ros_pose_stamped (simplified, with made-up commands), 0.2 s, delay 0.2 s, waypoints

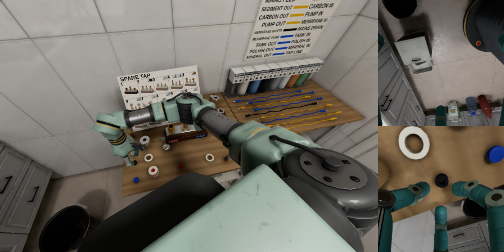R 490 26 55, 0 0 -100, -30 95 0, 33, tips 0 -24 147, 21 12 147, -21 12 147. L 344 385 338, 0 0 -100, 0 -100 0, 142, tips 0 82 147, 71 -41 147, -71 -41 147. Base. Head -32 50. Camera 91 -38 652, 54 -34 -77, -53 -85 0
right_pose: {position: {x: 0.4900, y: 0.0255, z: 0.0554}, orientation: {x: 0.151, y: -0.988, z: 0.002, w: 0.002}}
right_gripper: {position: 0.0328}
right_thumb: {thumb_x: 0.0000, thumb_y: -0.0245, thumb_z: 0.1470}
right_index: {index_x: 0.0213, index_y: 0.0121, index_z: 0.1465}
right_middle: {middle_x: -0.0211, middle_y: 0.0121, middle_z: 0.1469}
left_pose: {position: {x: 0.3440, y: 0.3854, z: 0.3377}, orientation: {x: 1.000, y: 0.000, z: -0.001, w: 0.000}}
left_gripper: {position: 0.1421}
left_thumb: {thumb_x: 0.0000, thumb_y: 0.0820, thumb_z: 0.1466}
left_index: {index_x: 0.0711, index_y: -0.0411, index_z: 0.1465}
left_middle: {middle_x: -0.0711, middle_y: -0.0410, middle_z: 0.1465}
base: {forward: 0.0000, left: 0.0000, turn_left: 0.000}
head: {pan: -0.554, tilt: 0.874}

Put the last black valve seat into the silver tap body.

right_pose: {position: {x: 0.4884, y: 0.0259, z: 0.0400}, orientation: {x: 0.152, y: -0.988, z: 0.002, w: 0.001}}
right_gripper: {position: 0.0329}
right_thumb: {thumb_x: 0.0000, thumb_y: -0.0247, thumb_z: 0.1471}
right_index: {index_x: 0.0202, index_y: 0.0116, index_z: 0.1465}
right_middle: {middle_x: -0.0212, middle_y: 0.0120, middle_z: 0.1468}
left_pose: {position: {x: 0.3440, y: 0.3859, z: 0.3375}, orientation: {x: 1.000, y: 0.000, z: 0.000, w: 0.000}}
